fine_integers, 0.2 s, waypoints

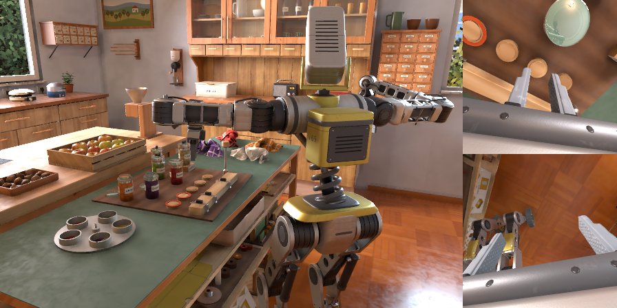R 295 -360 228, 0 0 -100, 0 -100 0, 110. L 402 372 134, 2 7 -100, 96 -28 0, 28. Base. Camera -998 619 555, 92 -27 -28, -28 -96 1
29506,-35996,22767,31413,-10,-1,11000,40201,37218,13429,-24848,-18571,-899,2838,0,0,0

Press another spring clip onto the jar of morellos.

29512,-35978,22755,31415,-5,-3,11000,37790,33242,12131,-26066,-17103,-544,2838,0,-6,-3
